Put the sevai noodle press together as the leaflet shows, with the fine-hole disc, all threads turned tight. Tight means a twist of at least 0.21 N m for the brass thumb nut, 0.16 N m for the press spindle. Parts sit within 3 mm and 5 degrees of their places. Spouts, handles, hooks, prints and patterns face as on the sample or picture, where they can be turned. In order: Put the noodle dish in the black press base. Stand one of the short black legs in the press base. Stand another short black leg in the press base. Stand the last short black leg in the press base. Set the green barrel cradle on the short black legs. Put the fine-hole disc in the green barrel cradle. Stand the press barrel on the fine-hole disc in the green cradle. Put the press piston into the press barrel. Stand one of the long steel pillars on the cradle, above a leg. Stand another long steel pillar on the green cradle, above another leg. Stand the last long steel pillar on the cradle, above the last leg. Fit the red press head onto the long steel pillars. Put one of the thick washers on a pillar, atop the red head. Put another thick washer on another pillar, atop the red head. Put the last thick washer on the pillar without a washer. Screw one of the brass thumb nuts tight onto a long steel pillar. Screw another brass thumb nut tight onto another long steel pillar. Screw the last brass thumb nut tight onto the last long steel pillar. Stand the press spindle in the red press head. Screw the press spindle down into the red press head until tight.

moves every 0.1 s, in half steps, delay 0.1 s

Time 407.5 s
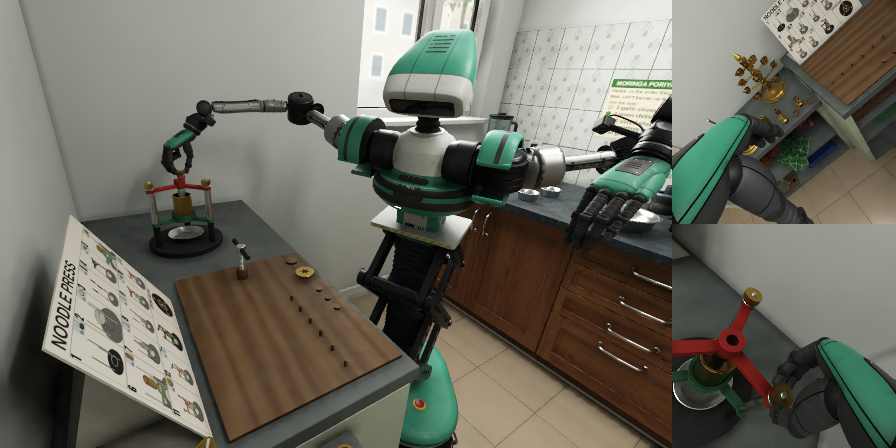C523 R370577525500600500418500442020t512529624i524562625m506567625r490543556l478542551e468523566 L612556375501600500590499543096t515512623i521394624m504394625r487393622l472396602e681532447

R499498503501518502500t510519494i498495498
hold
hold
Rt512519494m500487495
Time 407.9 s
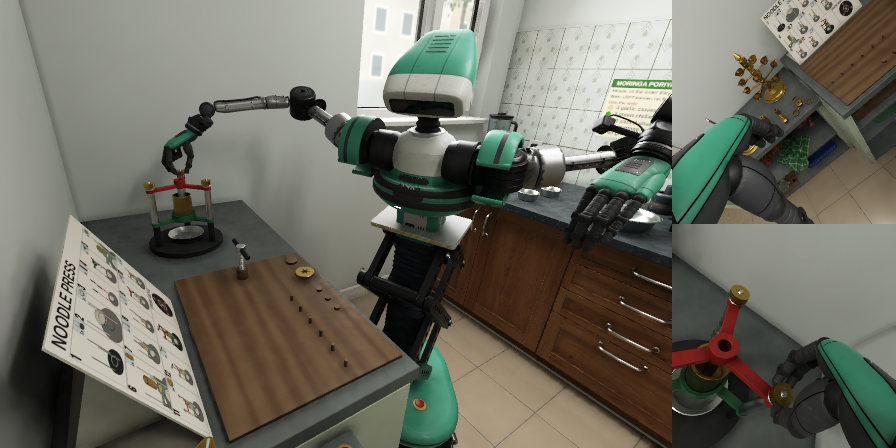C523 R370577525499600500413499450020t512530624i525562625m505567626r490543556l478542551e469521566 L612556375501600500590499543096t515512623i521394624m504394625r487393622l472396602e681532447

Rt510515496i498495499m500490496
Rt504506499i499498500m500496499
Rt500499500i500501500m500501500
R497500503t500499500m500501500
Rt500498500i500502500m500501500
Rt500498500i500502500m500502500
